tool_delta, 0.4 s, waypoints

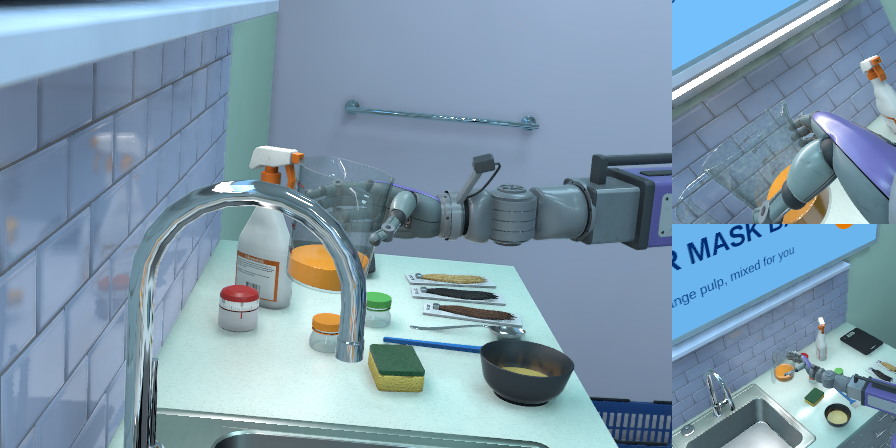R 34 277 1097, -72 20 -67, -70 -16 70, 93, tips 15 -14 121, 21 113 113, 4 105 122, -13 102 119, -28 100 99. Camera 1436, 2 25 97, 100 -9 0

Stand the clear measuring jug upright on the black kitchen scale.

R486468478482503513500t501528502i499486505m501487501r502491502l500500500
